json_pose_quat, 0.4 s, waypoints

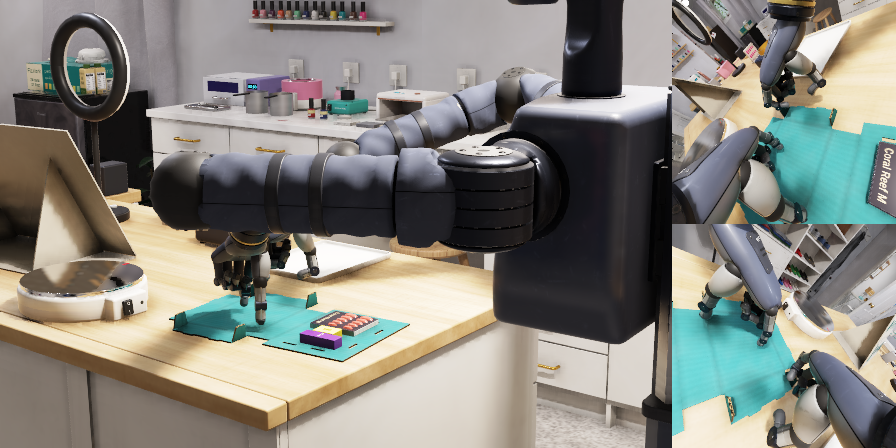R 630 -108 28, 1 1 -100, 74 67 1, 27, tips 16 18 107, 16 76 108, 6 43 75, -10 40 66, -21 39 60. L 589 20 25, -1 1 -100, -84 55 2, 58, tips 15 3 124, 16 -97 125, 6 -44 74, -10 -40 66, -22 -39 60. Base. Camera -500 1237 538, 59 -78 -23, -80 -60 -2
{"right": {"position": [0.630, -0.108, 0.028], "rotation": [0.002, 0.404, 0.915, 0.005], "gripper": 0.027, "thumb": [0.016, 0.018, 0.107], "index": [0.016, 0.076, 0.108], "middle": [0.006, 0.043, 0.075], "ring": [-0.010, 0.040, 0.066], "little": [-0.021, 0.039, 0.060]}, "left": {"position": [0.589, 0.020, 0.025], "rotation": [0.003, 0.475, -0.880, -0.007], "gripper": 0.058, "thumb": [0.015, 0.003, 0.124], "index": [0.016, -0.097, 0.125], "middle": [0.006, -0.044, 0.074], "ring": [-0.010, -0.040, 0.066], "little": [-0.022, -0.039, 0.060]}, "base": [0.000, 0.000, 0.000]}

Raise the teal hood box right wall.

{"right": {"position": [0.619, -0.105, 0.011], "rotation": [0.010, 0.355, 0.934, 0.027], "gripper": 0.028, "index": [0.016, 0.077, 0.108], "ring": [-0.010, 0.041, 0.066]}, "left": {"position": [0.548, 0.032, 0.025], "rotation": [0.006, 0.451, -0.893, -0.007], "index": [0.015, -0.096, 0.125], "little": [-0.021, -0.039, 0.059]}}
